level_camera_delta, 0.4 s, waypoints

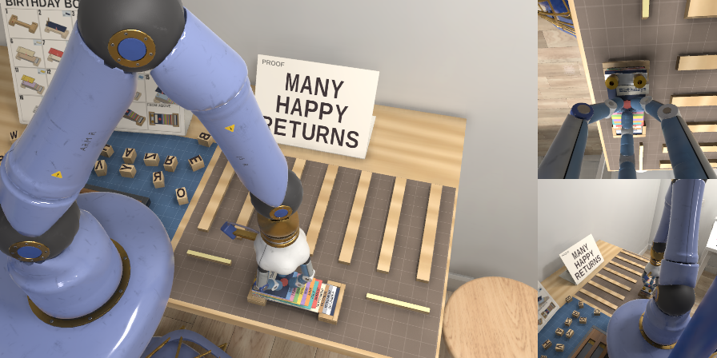R -33 840 443, 0 100 0, 76 0 65, 13, tips 0 -15 146, 13 7 147, -13 7 147. Base. Camera 896, -6 78 62, 100 7 0

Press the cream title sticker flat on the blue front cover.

R508496508500500500501t500500500i501501500m500500500 B500500500
